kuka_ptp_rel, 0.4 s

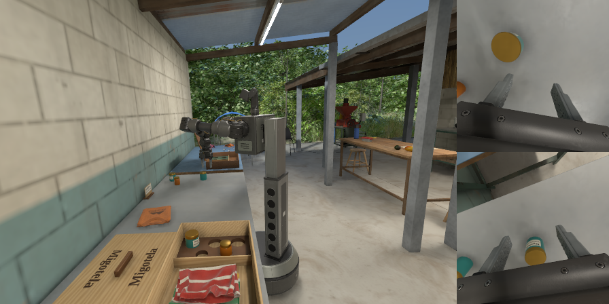R joints 95 -6 -111 66 -72 13 46, 568 1 138, 0 0 -100, -89 -46 0, 78. L joints 99 16 -113 110 -68 1 104, 464 121 137, 0 0 -100, -98 -21 0, 67. Torso joints 780. Base. Camera -723 1487 602, 56 -81 -19, -82 -56 -5

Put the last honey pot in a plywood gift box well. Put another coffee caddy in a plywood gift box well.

R: PTP_REL {A1 -0.17, A2 -1.48, A3 0.30, A4 -0.65, A5 -0.29, A6 -0.05, A7 0.83}
L: PTP_REL {A1 0.21, A2 2.72, A3 -0.92, A4 -3.36, A5 0.39, A6 1.23, A7 -5.90}
